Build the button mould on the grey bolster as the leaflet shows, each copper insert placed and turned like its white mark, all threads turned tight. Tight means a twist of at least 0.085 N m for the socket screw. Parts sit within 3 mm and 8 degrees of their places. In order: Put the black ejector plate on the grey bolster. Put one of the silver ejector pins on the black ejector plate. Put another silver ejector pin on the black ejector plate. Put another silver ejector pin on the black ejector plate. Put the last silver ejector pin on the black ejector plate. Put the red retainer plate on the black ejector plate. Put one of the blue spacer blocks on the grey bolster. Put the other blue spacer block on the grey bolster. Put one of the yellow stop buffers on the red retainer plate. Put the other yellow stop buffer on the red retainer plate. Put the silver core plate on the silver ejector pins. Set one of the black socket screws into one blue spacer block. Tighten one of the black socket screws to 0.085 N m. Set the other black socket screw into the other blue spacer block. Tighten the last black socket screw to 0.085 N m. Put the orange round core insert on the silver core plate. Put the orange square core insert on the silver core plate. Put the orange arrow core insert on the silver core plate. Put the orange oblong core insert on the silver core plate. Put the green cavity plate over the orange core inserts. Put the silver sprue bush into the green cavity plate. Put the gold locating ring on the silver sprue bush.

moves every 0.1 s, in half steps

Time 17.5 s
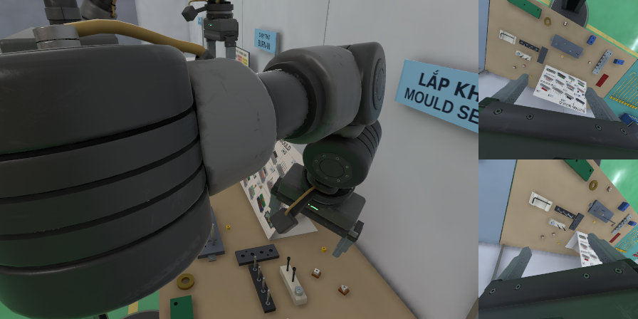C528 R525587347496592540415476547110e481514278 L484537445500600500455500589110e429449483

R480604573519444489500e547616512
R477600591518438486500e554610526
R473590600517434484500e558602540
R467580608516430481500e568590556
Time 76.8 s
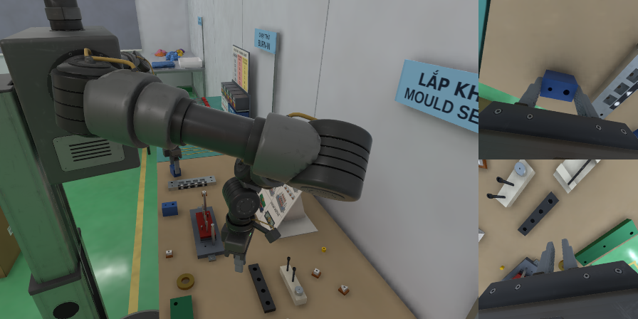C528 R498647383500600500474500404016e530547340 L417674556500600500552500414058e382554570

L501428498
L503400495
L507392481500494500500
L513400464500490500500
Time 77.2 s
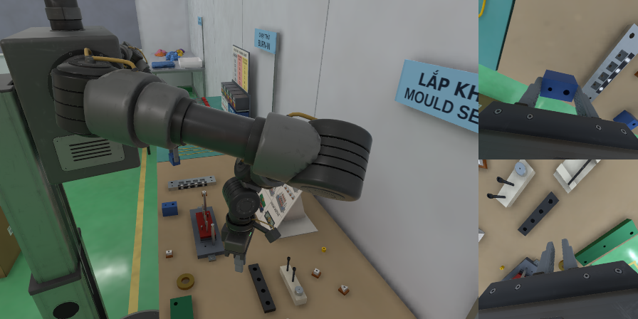C528 R498647383500600500474500404016e530547340 L418656555501600500553500415058e375544571

L526424439499482502500
L536450417499476502500
L548476394499470502500e600508496
L551492383499466502500e627518487
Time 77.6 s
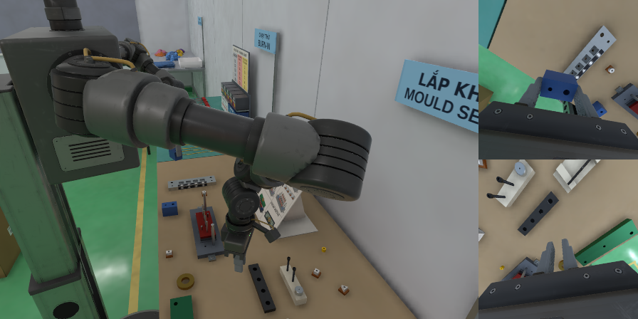C528 R498647383500600500474500404016e530547340 L424644539500600500566500425058e384542572

L555496375500464500500e642528474
L552498376500464500500e649528460
L550498375500464500500e654528444
L550498375498462499500e652524426
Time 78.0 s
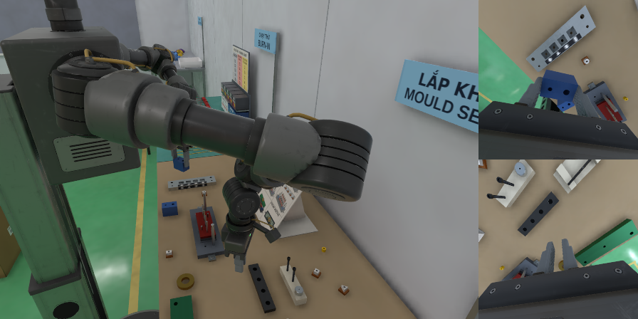C528 R498647383500600500474500404016e530547340 L436644513500600500583500444058e416548564

L552498376498462499500
L551498378499464502500
L551498378499464502500e633502385
L553498374500462500500e625492372
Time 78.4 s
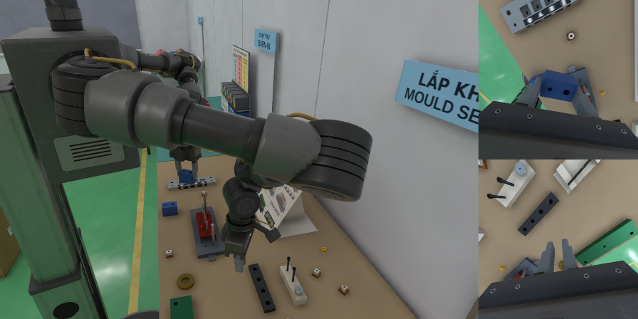C528 R498647383500600500474500404016e530547340 L447644488500600500595500468058e445551543

L551498378500464500500e600496373
L552496376498464499500e581500373
L551496378498464499500e572484373
L550498380500464500500e561482372
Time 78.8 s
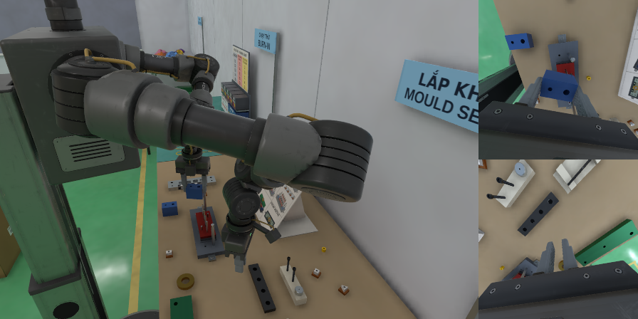C528 R498647383500600500474500404016e530547340 L458644462500600500600500494058e464550517

L550498380500464500500
L548498383500466500500
L541500400498470499500
L533504420499476497500
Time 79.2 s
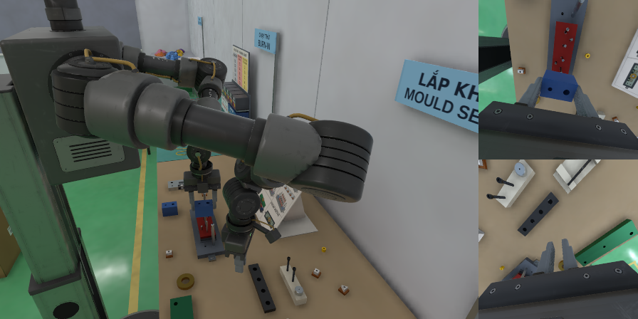C528 R498647383500600500474500404016e530547340 L468644438499600500598501518058e472550494

L521510452499484497500
L511514477500492500500
L504512493
hold
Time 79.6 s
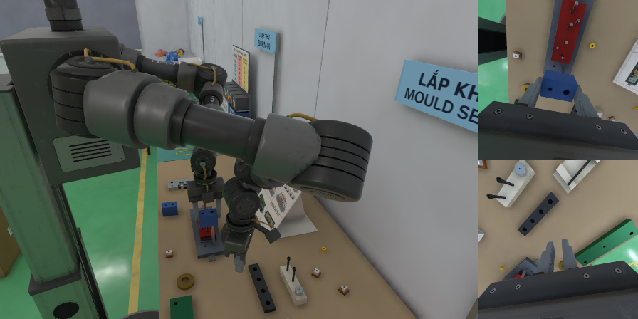C528 R498647383500600500474500403016e530547340 L471647431499600500597501526058e472553486

hold
hold
L500500500
L499504502
L499506502501498498500
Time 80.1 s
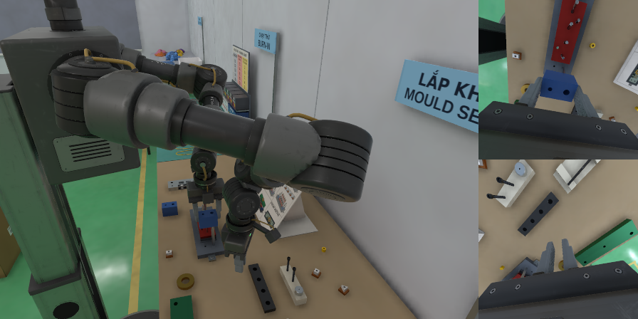C528 R498647383500600500474500404016e530547340 L471647431500600500597500526058e472554487

L501506503
L499506502500500500500
L500506500
L500506500
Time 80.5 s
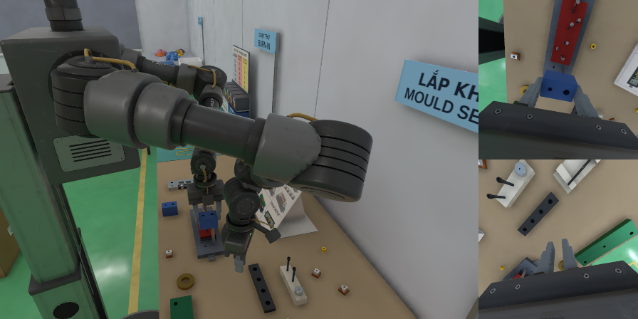C528 R498647383500600500474500404016e530547340 L471649432500600500596500526058e472555486

L500506500
L499506502
hold
hold
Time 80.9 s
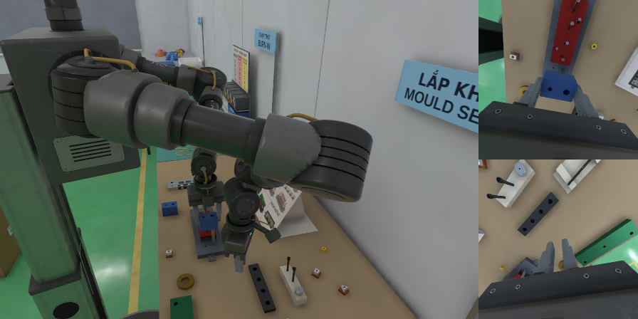C528 R498647383500600500474500404016e530547340 L471650432500600500596500526058e471556486

hold
L498512499
L498528499
L500540500
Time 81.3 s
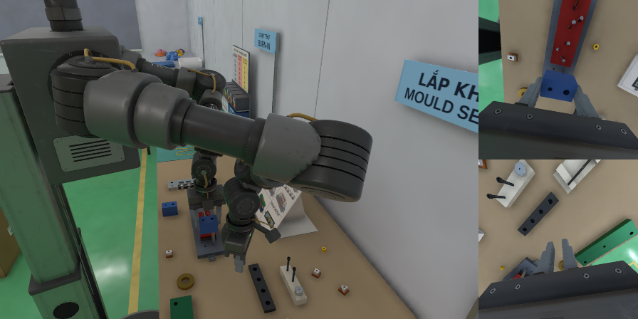C528 R498647383500600500474500404016e530547340 L471654432500600500596500526058e471558486

L500544500
L500546500
L498548499e483546498
L499546502e480548499
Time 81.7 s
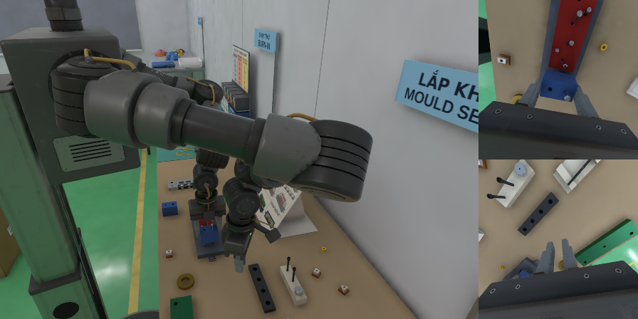C528 R498647383500600500474500404016e530547340 L471665432500600500596500526058e468566485

L499544502e479546501
L499530502e484536501
L500518500e487526503
L500506500
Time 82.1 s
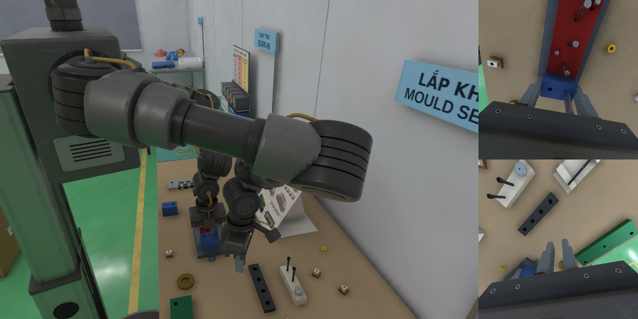C528 R498647383500600500474500403016e530547340 L472671432500600500596500526058e465574485

hold
hold
hold
L499500502500500500510
hold
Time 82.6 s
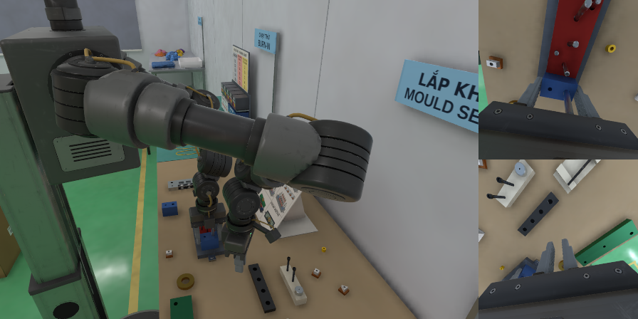C528 R498647383500600500474500404016e530547340 L471671432500600500596500526067e464574485

hold
hold
L498498499
L500486500
L500466500
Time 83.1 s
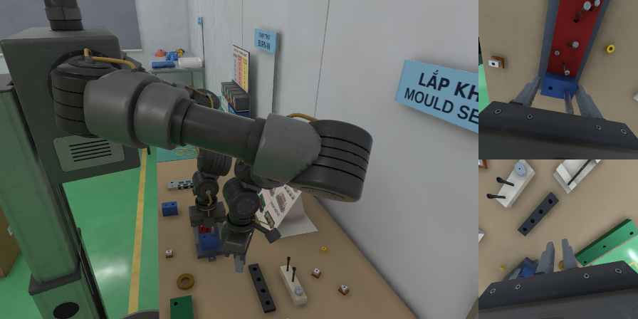C528 R498647383500600500474500404016e530547340 L471669432500600500596500526068e465573486

L500440500
L497422501
L493426510500502500500e525436512
L481440524500504500500e522436520
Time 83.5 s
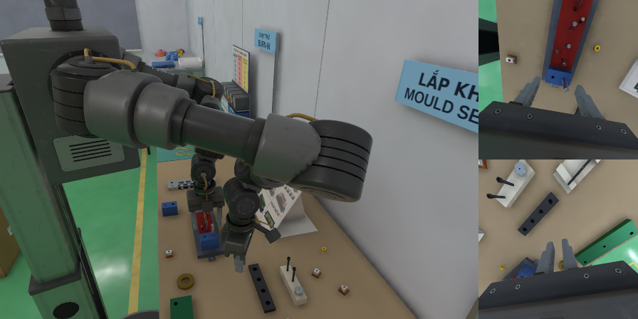C528 R498647383500600500474500404016e530547340 L470654433501600500597499525068e468564488

L464462547500506500500e513446537
L445482571502510501500e503460557
L431494591499512502500e490478575
L421496602499514502500
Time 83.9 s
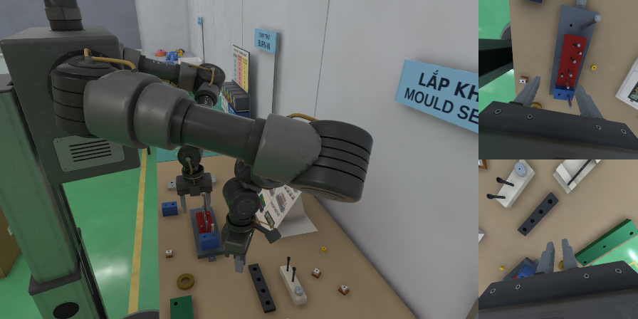C528 R498647383500600500474500404016e530547340 L458650448501600500598499519068e469555500

L419498605499514502500
L421498602500514500500
L433500587502512501500
L444498568502510501500
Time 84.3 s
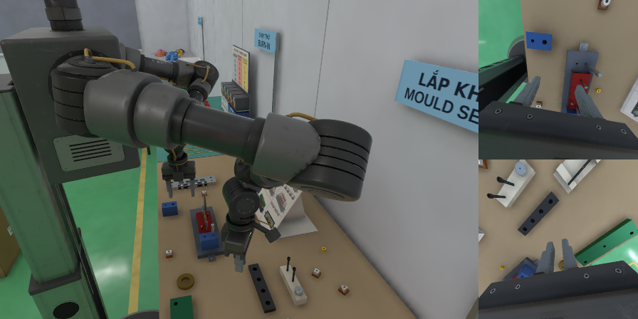C528 R498647383500600500474500404016e530547340 L443650468501600500600499509068e462556519

L461498548502508501500
L477500529
L489500513499502502500
hold
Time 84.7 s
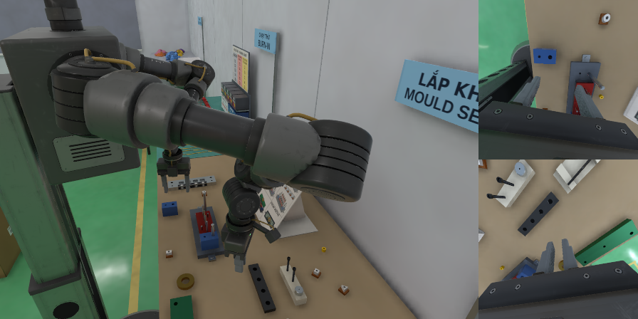C528 R498647383500600500474500404016e530547340 L438650473500600500600500506068e457557527

L500500500
hold
hold
B500500505
B500500519
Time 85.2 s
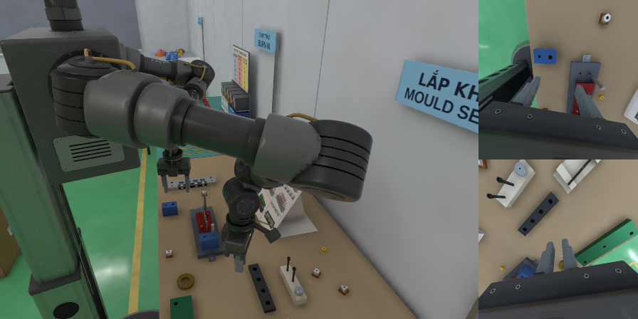C528 R498647383500600500474500403016e530547341 L438650473500600500600500507068e457557527

B500500537
R500498504 B500500549
R499498506 B500500550
B500500541
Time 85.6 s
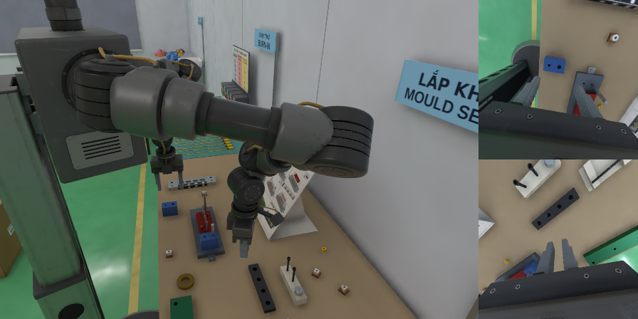C528 R501647398500600500487500401016e538547359 L430650479500600500598500519068e441557534

B500500523
hold
R501502491
hold
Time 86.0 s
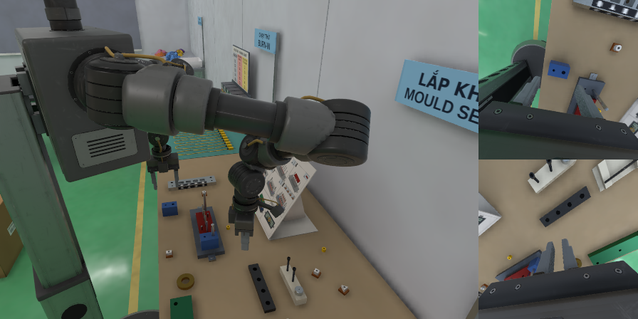C528 R501647401500600500491500400016e540547365 L427650480500600500597500523068e436557536

hold
hold
L498518503500500500506
L499536502
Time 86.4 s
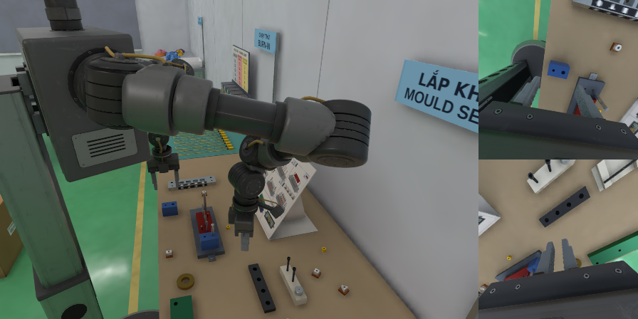C528 R501647401500600500491500400016e540547365 L427651480500600500597500523068e436558536

L499558502
L499570502
L497560500
L499538502
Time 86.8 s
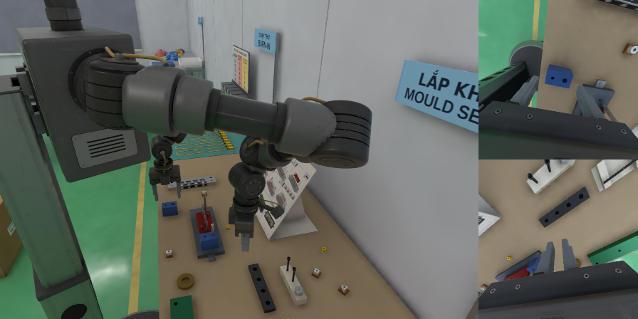C528 R501647401500600500491500400016e540547365 L427663480500600500597500523074e430568537

L499518502
L500506500
hold
hold
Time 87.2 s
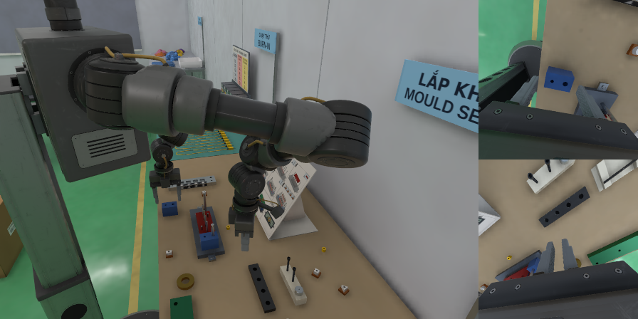C528 R501647401500600500491500400016e540547365 L427666480500600500597500523074e428570537

hold
L501508498
L502520497
L502532497e481530499
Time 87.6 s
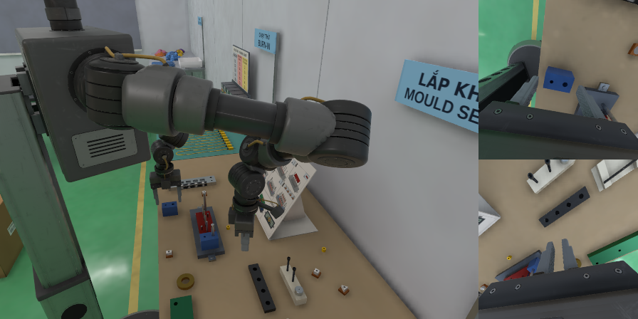C528 R501647401500600500491500400016e540547365 L427668480500600500597500523074e428572537

L500538500e467540501
L499532502e472534502
L499522502
hold
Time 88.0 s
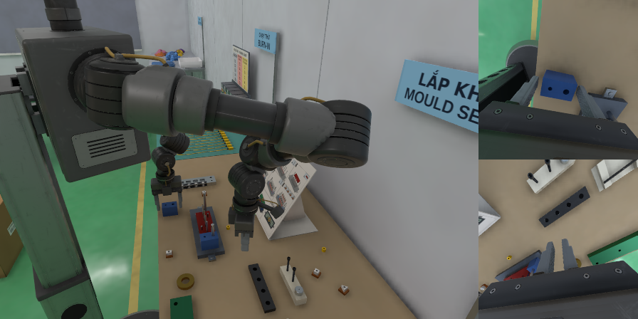C528 R501647401500600500491500400016e540547365 L427674480500600500597500523074e423578537

hold
hold
L500500500501500498471
hold
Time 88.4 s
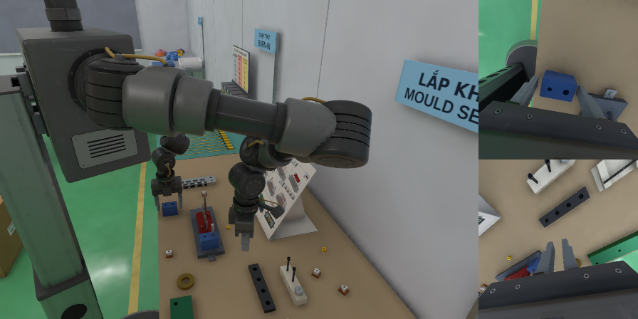C528 R501647401500600500491500400016e540547365 L427675480500600500597500523074e423578536

hold
hold
hold
hold
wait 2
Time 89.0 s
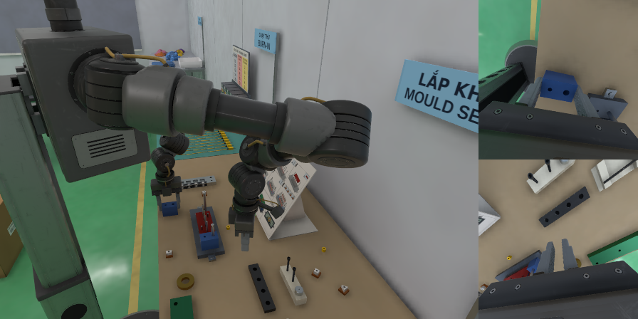C528 R501647401500600500491500400016e540547365 L427675480501600500597499523058e423578536

L498486499
L498468499
L501436498
L504408498
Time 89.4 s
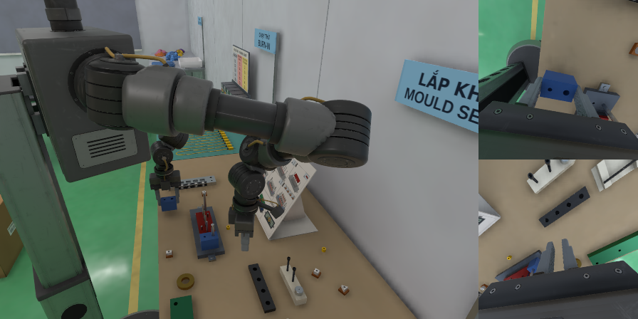C528 R501647401500600500491500400016e540547365 L427665480501600500597499523058e425575537

L514396498e553420499
L527402497e558410492
L550420492499500502500e561400480
L573442489499498502500e553412479
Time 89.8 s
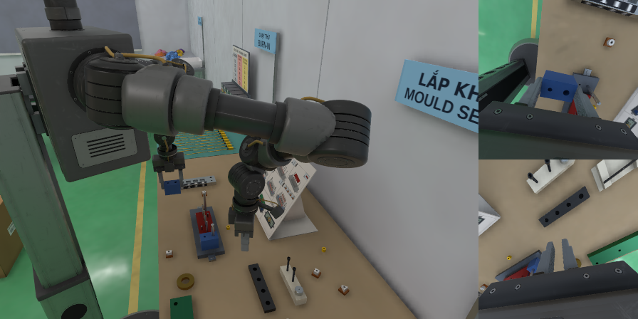C528 R501647401500600500491500400016e540547365 L435647479501600500597499524058e437557536

L595464485e540438475
L603484484500498500500e530468472
L595496485e526484472
L575504488500498497500e519492477
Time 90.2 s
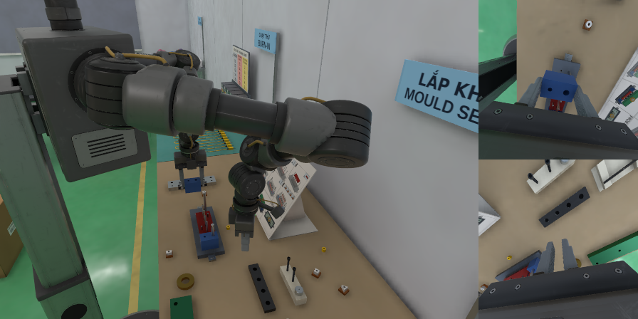C528 R501648401500600500491500400016e540547365 L455644476500600500597500525058e444548530

L548510493e510506483
L524514498500498500500e505508489
L507510500e501508496
hold
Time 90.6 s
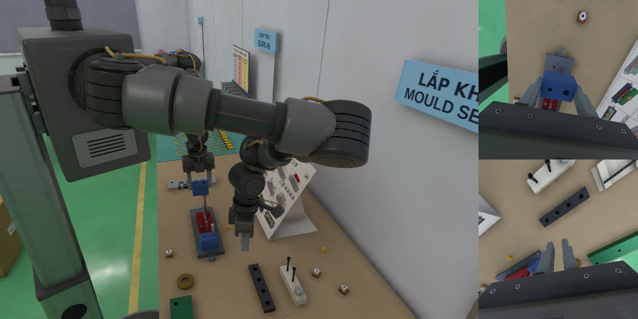C528 R501647401500600500491500400016e540547365 L460647475500600500597500526058e445549527

hold
hold
hold
L498502499501500498500
L498506499
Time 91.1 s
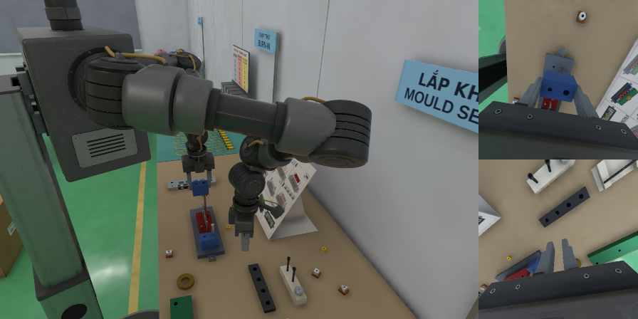C528 R501647401500600500491500400016e540547365 L459647475501600500597499526058e445549527

L498508499
L500508500
L500508500
L500508500
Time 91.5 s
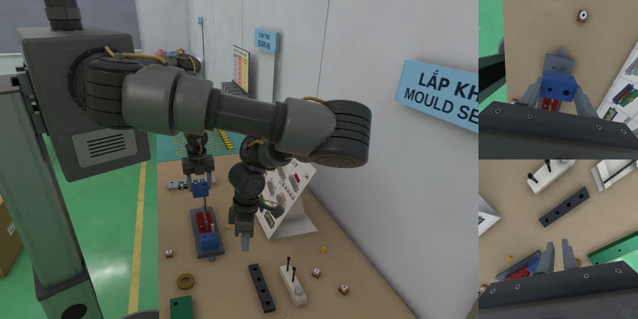C528 R501647401500600500491500400016e540547365 L460649475501600500597499526058e445551527

L500506500
L500506500
hold
hold
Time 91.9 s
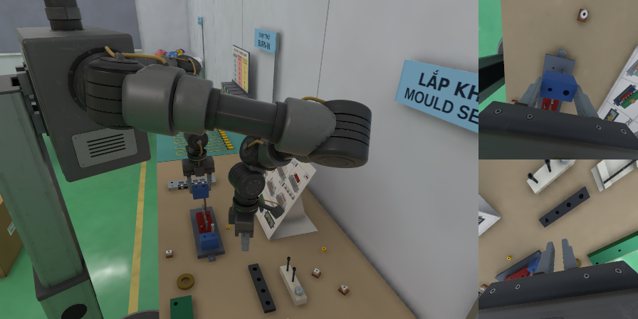C528 R501647401500600500491500400016e540547365 L460650475501600500597499526058e445552527

hold
L500512500
L500526500
L498538499
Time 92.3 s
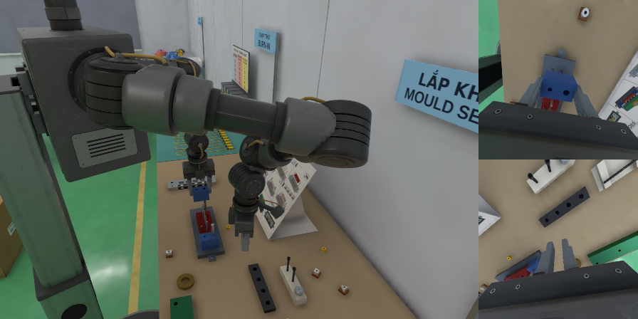C528 R501647401500600500491500400016e540547365 L460654475501600500597499526058e445554527

L498544499
L500548500
L499548502
L498546499e497530488
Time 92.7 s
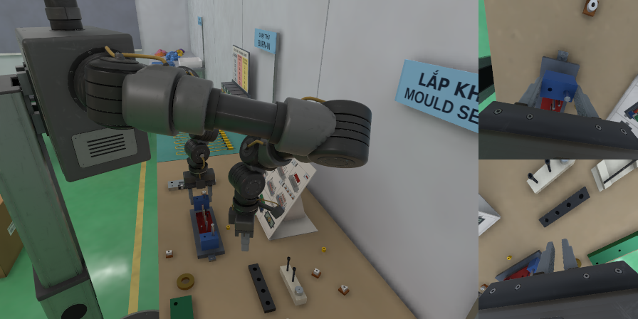C528 R501647401500600500491500400016e540547365 L460664475500600500597500526058e443562525

L500542500
L500532500
L499518502
hold
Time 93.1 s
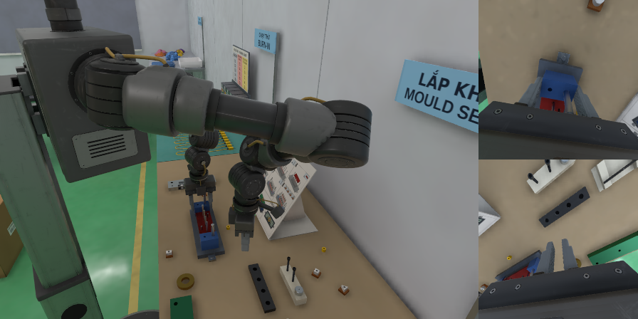C528 R501647401500600500491500400016e540547365 L460671475501600500597499526058e442567523

hold
L500500500
L500500500
hold
L498500499501500498510
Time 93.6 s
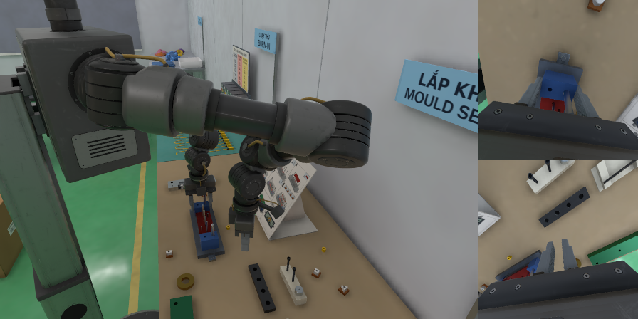C528 R501647401500600500491500400016e540547365 L460671475501600500597499526058e442567523

hold
L500500500500500500500
hold
R497500508500500500514 L500492500
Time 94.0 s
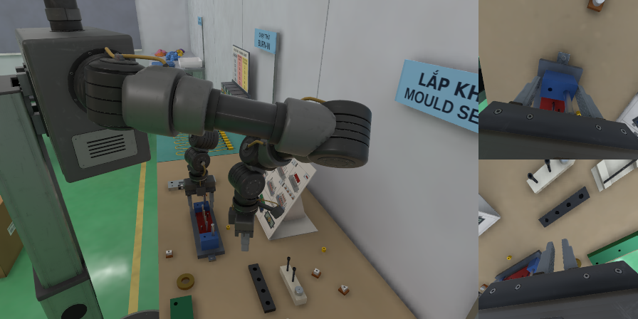C528 R501647401500600500491500400016e540547365 L460671475501600501597499526068e442567523

R493502522 L500476500
R488502551500498500500 L499452502
R480504582500496500500 L499426502
R472506606500494500500 L497420508500494500500e510438520
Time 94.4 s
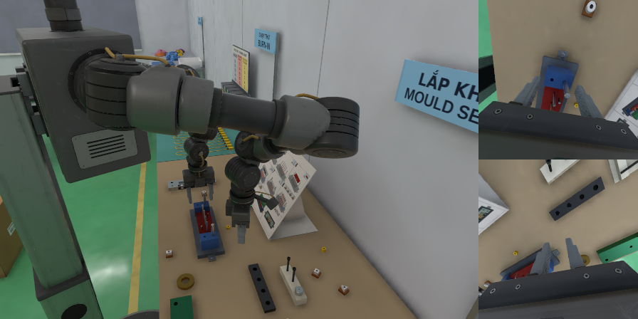C528 R498648414500600500493500400030e540549376 L459659475501600501596499526068e443561525

R468506622500494500500 L495430521500484500500
R466506628500494500500e467508634 L487454542499468502506
R466506628500494500500e457506630 L479478566499450502500
R468508622501494498500e453506615 L472494586500434500500
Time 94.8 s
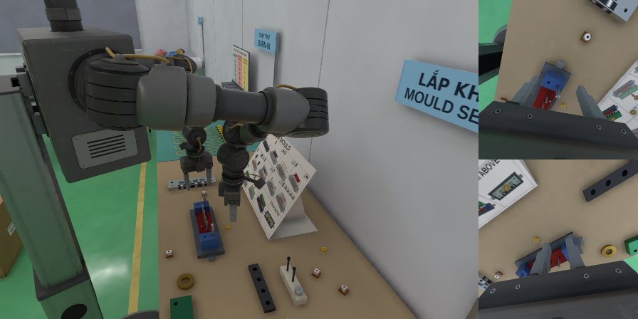C528 R491650440500600499497499400030e533551404 L456651486501600501585499552074e440553534

R470514612501496498500 L469500596500426500500
R475530588500496500500 L468500598500424500500
R482550561 L467500600500420500500
R491568533 L470500599500420500500
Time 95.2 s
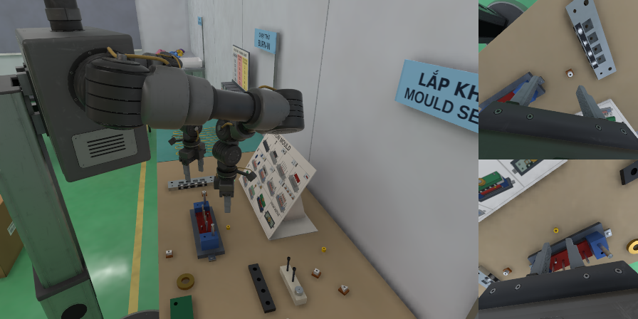C528 R486658457500600499500499400030e524556420 L449651507501600501544499590074e423552549

R498576513 L470500599499422502500e413488558
R500568503 L469502596499426502500e417488549
R501550498 L471504590500428500500e421492541
R500528497 L475520578500438500500e436506527
